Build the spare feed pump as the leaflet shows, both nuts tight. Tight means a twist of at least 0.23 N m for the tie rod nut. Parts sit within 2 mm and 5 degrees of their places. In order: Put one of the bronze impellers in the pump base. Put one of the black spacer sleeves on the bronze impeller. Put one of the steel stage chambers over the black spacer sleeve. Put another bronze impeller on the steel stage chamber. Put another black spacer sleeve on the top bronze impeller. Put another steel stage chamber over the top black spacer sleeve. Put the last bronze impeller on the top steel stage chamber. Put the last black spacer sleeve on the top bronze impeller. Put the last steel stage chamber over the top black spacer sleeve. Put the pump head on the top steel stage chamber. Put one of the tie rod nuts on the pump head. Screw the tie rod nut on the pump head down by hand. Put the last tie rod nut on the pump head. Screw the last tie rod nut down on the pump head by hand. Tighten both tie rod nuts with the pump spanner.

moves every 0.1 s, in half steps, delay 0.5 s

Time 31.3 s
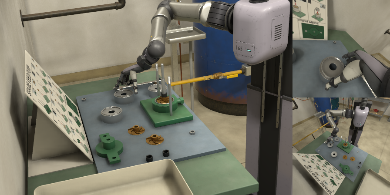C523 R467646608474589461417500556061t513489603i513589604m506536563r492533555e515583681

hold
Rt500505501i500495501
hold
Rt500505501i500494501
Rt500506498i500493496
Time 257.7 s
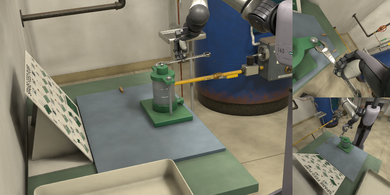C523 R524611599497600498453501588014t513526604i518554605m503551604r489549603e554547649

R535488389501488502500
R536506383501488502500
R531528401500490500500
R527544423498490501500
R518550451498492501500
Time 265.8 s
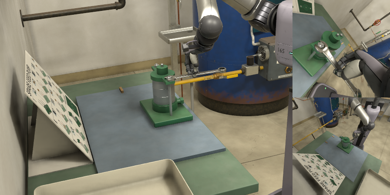C523 R530612559496600498468501595014t513527604i517554605m503552605r489549603e551543605

R502498482500522500500
R502498482500522500500
R503498501500498500500
hold
hold
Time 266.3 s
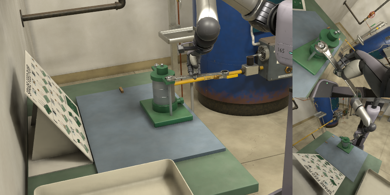C523 R530612556496600499483501599014t513527604i517554605m503552605r489550603e553543600

hold
hold
R502498499
hold
R502498496500506500500
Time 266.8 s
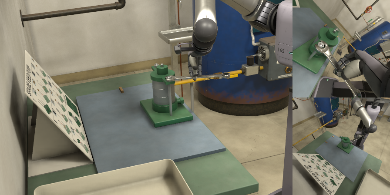C523 R531612555496600499487501599014t513526604i517554605m503551605r489549602e553544599

R503498491500512500500
R503498491500512500500
hold
hold
hold
hold
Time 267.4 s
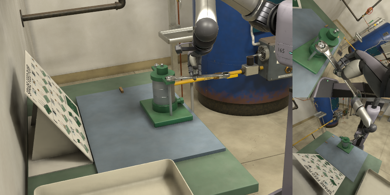C523 R531612554496600499489501599014t513526604i517554605m503551605r489549602e553544599

R504498495500504500500
R503498493500506500500
R503498491501508502500
R502498489501510502500
R502498489500510500500
R502498489498510501500
R503498491498510501500
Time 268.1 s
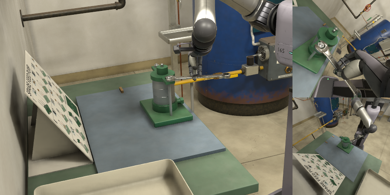C523 R530612554496600499494501600014t513527604i517554605m503552605r489550603e553545598

R503498491500510500500t499511497i501495499
R502498489500510500500
R502498489500510500500
R500498490500510500500
R500498490500510500500
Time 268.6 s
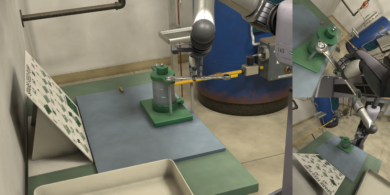C523 R530613552496600499499501600014t513527604i517554605m503552605r489550603e553546596

R500498490500510500500
R500498490500510500500
R501498487500514500500
R499498484500516500500
R498498482500520500500
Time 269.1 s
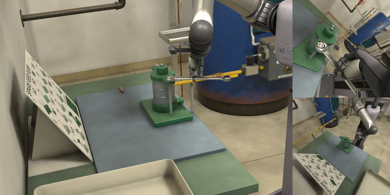C523 R530612551496600500506501600014t512527604i518554606m503552605r489550603e553547594

R498498482500520500500
R498498482498522501500
R503498501500496500500
hold
hold
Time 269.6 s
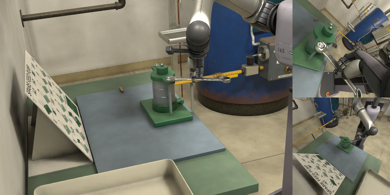C523 R530612549496600500517500599014t512527604i518555606m503552605r489550603e553549592

hold
hold
hold
R502498496500506500500
R500498493500510500500
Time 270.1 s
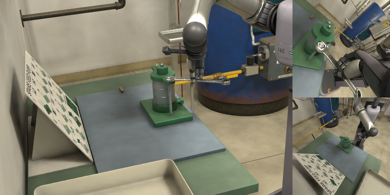C523 R530613548496600500519500598014t512527604i518554606m503552605r489550603e553549591

R500498493500510500500
hold
hold
hold
Rt501510496i499494498m500494497
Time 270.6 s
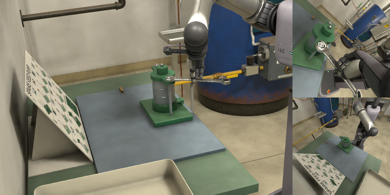C523 R529613548496600500520500598014t512527604i518554606m503552605r489550603e553550591

hold
R501498494500502500500
R502498492499506503500
R500498490499508503500
R500498490498510501500
R500498490498510501500
R499498491498510501500
R498498489500510500500
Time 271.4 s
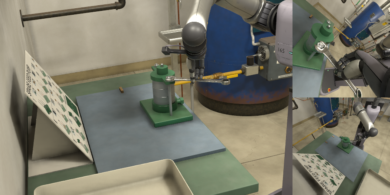C523 R529612548496600501523500597014t513527604i517554605m503552605r489550603e553550590

R499498488500510500500
R499498488500510500500
R499498491500510500500
R499498491500510500500
R498498489498510501500
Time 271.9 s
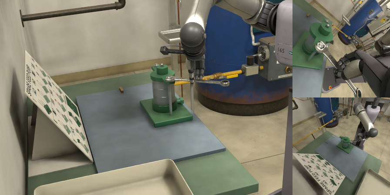C523 R529612547495600501530501595014t513527604i517554605m503552605r489550603e553552589

R498498489498510501500
R498498489498512501500
R498498489500514500500
R495498486500516500500
R495498486500518500500
